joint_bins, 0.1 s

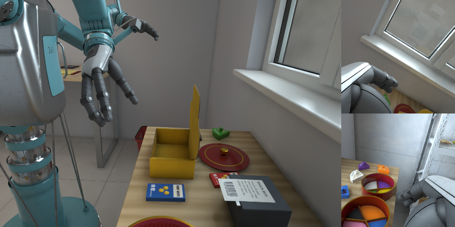R joints -31 133 15 144 -104 92 34, 332 -422 996, 42 -29 -86, -55 -83 1, 96, tips 15 -12 123, 21 106 124, 4 106 125. L joints 52 45 -31 133 -122 64 -74, 464 71 1144, 5 -93 -36, -97 -13 20, 96, tips 15 12 123, 21 -106 124, 4 -106 125. Torso joints 301. Base. Camera 307 -822 1134, 29 89 -35, 96 -29 4

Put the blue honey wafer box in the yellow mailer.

128 127 126 127 126 127 126 255 128 128 128 128 128 128 128 128 128 129 126 126 127 127 129 128 255 128 128 128 128 128 128 128 128 128 128 129 126 127
